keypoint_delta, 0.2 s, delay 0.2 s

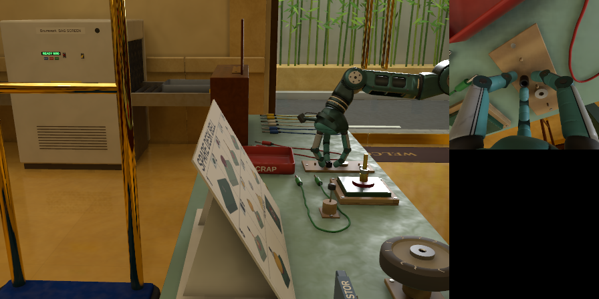R 306 417 1233, 0 100 1, 88 0 47, 28, tips 0 -23 152, 20 11 152, -19 11 152. Base. Camera 1323, 0 29 96, 100 0 0

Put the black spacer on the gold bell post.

R501501500507500504491500495t500505500i496497500m504497500 B500500500
